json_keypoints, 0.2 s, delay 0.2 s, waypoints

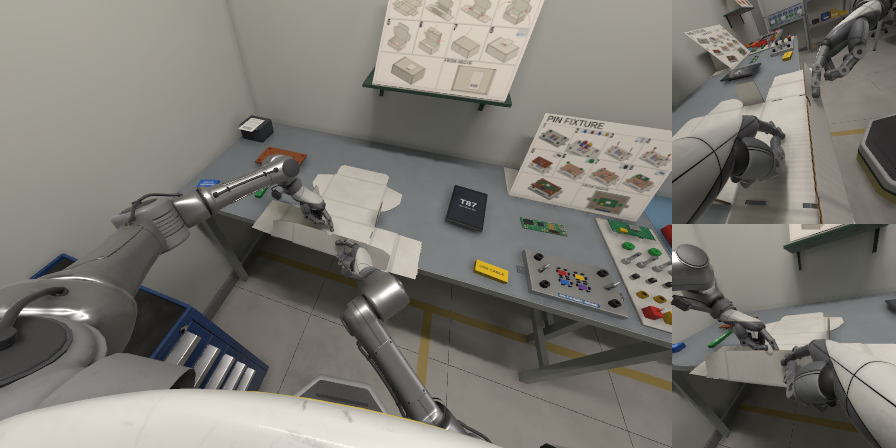R 477 78 851, 14 70 -70, 98 -20 -1, 0, tips 27 86 102, 32 113 133, 5 44 70, -10 41 64. L 625 183 815, -26 3 -97, -23 97 9, 0, tips 27 -86 101, 31 -119 131, 6 -43 70, -11 -41 64. Base. Head 10 50. Camera 126 14 1458, 63 11 -77, 17 -99 0
{"right": {"points": [460.5, -6.6, 934.4, 467.0, 79.6, 850.6, 486.6, 75.7, 850.5], "thumb": [27.3, 85.7, 102.0], "index": [31.9, 112.8, 133.2], "middle": [5.4, 43.8, 70.5], "ring": [-10.5, 40.6, 63.5]}, "left": {"points": [655.8, 179.2, 931.0, 622.4, 192.9, 816.2, 626.9, 173.5, 814.3], "thumb": [27.3, -85.6, 101.4], "index": [30.8, -119.2, 131.0], "middle": [5.6, -43.3, 70.2], "ring": [-10.7, -40.7, 63.5]}, "base": [0.0, 0.0, 0.000], "head": [0.169, 0.880]}

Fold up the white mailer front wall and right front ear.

{"right": {"points": [461.2, -1.1, 939.7, 467.0, 79.6, 850.5, 486.6, 75.7, 850.5], "thumb": [27.1, 85.6, 102.1], "index": [31.9, 122.4, 129.9], "middle": [6.0, 43.2, 70.5], "ring": [-10.4, 40.6, 63.6]}, "left": {"points": [655.4, 176.2, 922.7, 621.0, 194.4, 808.8, 625.7, 175.2, 806.0], "thumb": [27.1, -85.3, 101.6], "index": [26.2, -113.8, 132.9], "middle": [6.1, -43.0, 69.1], "ring": [-10.7, -40.7, 63.6]}, "head": [0.171, 0.879]}
